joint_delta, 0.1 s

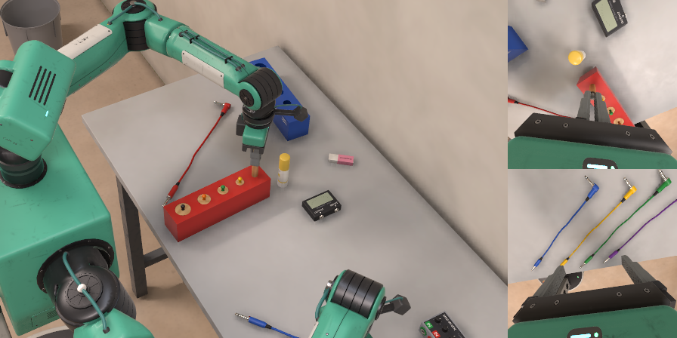R joints 104 88 -92 120 -84 100 -148, 425 -474 965, 0 0 -100, 0 -100 0, 110. L joints 90 26 -85 100 91 -94 33, 562 59 922, -1 0 -100, -65 -76 0, 9. Torso joints 544. Base. Camera -81 -957 2205, 36 57 -74, 87 -50 4

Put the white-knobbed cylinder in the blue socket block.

R500499500500500500501500 L529501525476531465480491 B500500500
